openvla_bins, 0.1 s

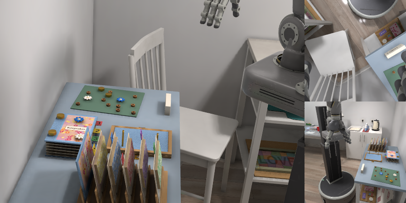R 270 -323 1859, -7 89 45, -65 30 -70, 152, tips 0 -92 176, 30 90 178, 0 90 178, -30 90 178. Base. Camera 866, 7 -89 -45

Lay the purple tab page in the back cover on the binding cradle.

129 127 128 128 128 128 255 128 128 128 128 128 128 128 128 128 128 128 128 132 128 132
